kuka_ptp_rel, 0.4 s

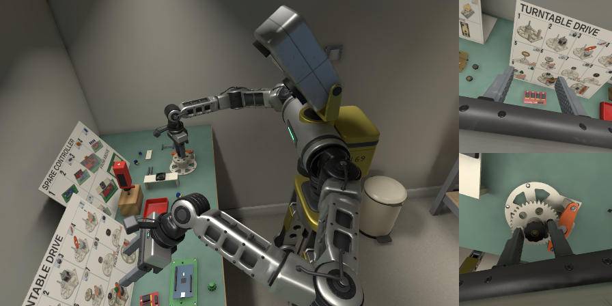R joints 61 48 -60 74 -111 91 -12, 517 -354 86, 1 0 -100, 53 -85 1, 40. L joints 92 70 -77 108 -119 68 46, 556 356 327, 75 7 -66, 9 -100 0, 66. Torso joints 483. Base. Camera 330 731 902, -3 -79 -61, -100 8 -6

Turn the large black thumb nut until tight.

R: PTP_REL {A1 2.19, A2 0.86, A3 -3.79, A4 -0.10, A5 2.50, A6 -1.63, A7 -47.51}
